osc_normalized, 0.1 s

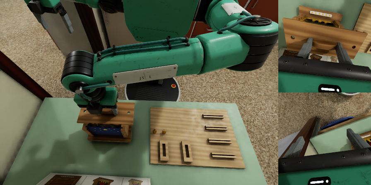R 345 -388 336, 0 0 -100, 0 100 0, 110. L 614 -88 230, -2 1 -100, -21 98 1, 59. Base. Camera 768 82 656, -51 -15 -85, -25 97 -2

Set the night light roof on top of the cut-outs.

[0.000, 0.000, 0.000, 0.000, 0.000, 0.000, -1.00, 0.015, -0.033, -0.069, -0.006, -0.004, 0.000, 0.10, 0.000, 0.000, 0.000]
